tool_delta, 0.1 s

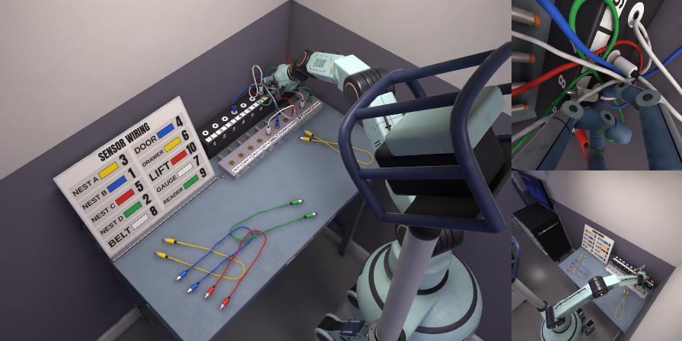R 67 1138 1239, -45 77 45, -48 -64 61, 26, tips 0 28 102, 14 9 146, -15 9 146. Base. Camera 1240, 0 80 60, 100 0 0

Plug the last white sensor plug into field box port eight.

R500499502500493500501i501499500m500500500
